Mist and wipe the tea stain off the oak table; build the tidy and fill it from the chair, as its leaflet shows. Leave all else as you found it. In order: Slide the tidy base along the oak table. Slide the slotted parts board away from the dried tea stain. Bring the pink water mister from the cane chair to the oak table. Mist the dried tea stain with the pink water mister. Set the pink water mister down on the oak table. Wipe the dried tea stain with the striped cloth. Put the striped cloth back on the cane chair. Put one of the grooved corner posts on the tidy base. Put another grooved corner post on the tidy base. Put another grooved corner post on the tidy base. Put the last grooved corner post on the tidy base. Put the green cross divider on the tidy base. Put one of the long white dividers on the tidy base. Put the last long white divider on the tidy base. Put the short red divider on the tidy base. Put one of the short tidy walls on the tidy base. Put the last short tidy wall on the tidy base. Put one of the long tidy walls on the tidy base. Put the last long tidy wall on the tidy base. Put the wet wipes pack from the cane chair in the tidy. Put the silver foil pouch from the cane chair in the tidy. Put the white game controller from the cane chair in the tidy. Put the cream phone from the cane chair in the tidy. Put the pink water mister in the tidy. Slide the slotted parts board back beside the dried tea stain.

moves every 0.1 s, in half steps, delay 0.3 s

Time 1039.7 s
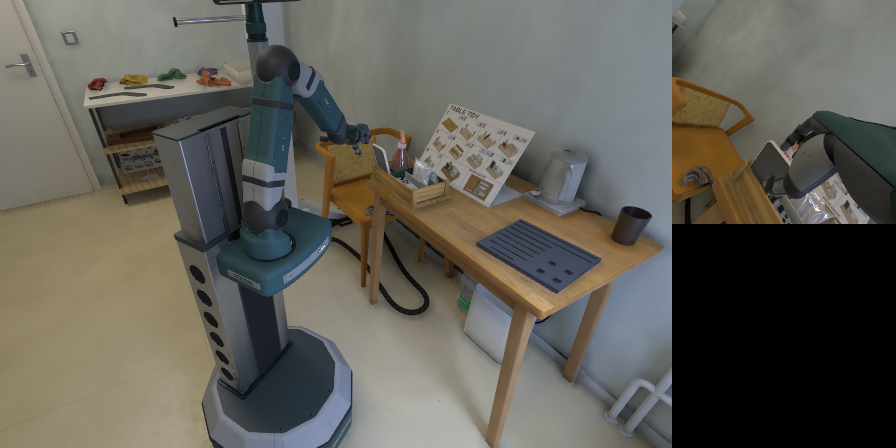C535 R524634571524587543545450574029t516517624i515577626m506543574e468545467

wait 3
R512524510
R526548522500502500500
R536560530
R534552526500502498500
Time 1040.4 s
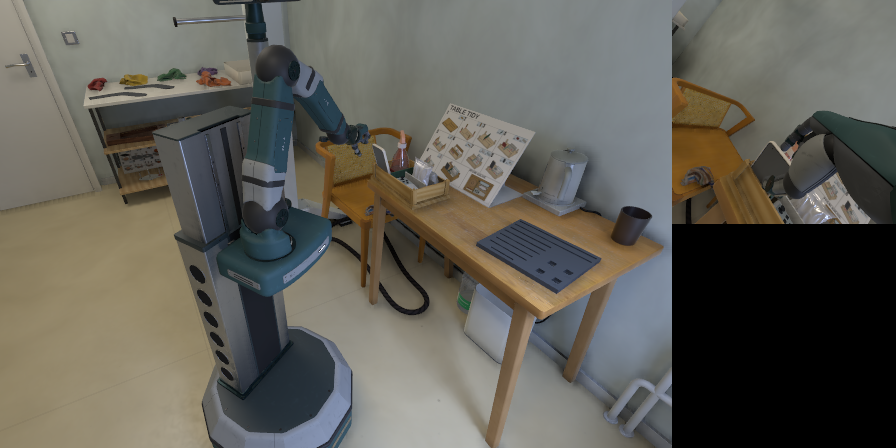C535 R524634571524587544545450574029t516517624i515577626m506543574e468545467

R530528518500502498500
R526506514500502498500
R522494512
R520492510500502500500
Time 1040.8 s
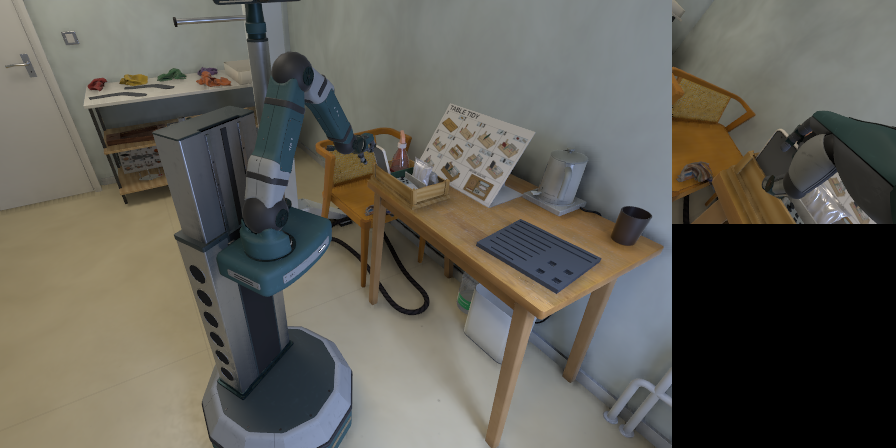C535 R532646577526587543546450574029t516517624i515577626m506543574e476551479

R520492510
R518494508500502498500
R518494508
R518494508
